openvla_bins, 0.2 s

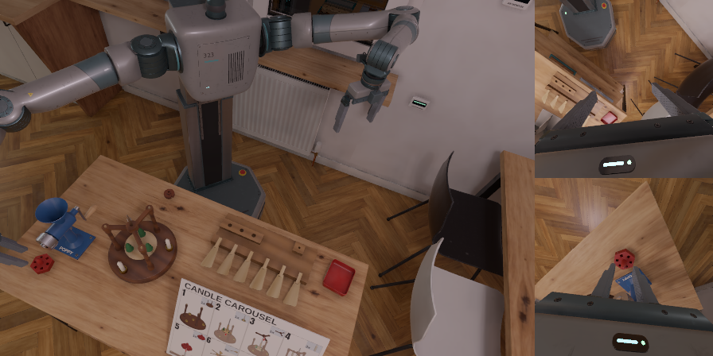R -782 250 1080, 20 48 86, -38 -77 52, 40. L 292 -187 1144, -10 59 80, 89 -30 33, 128. Base. Camera 1185, 10 -59 -80

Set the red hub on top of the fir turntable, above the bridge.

128 130 131 128 128 128 80 128 128 128 128 128 128 255 128 128 128
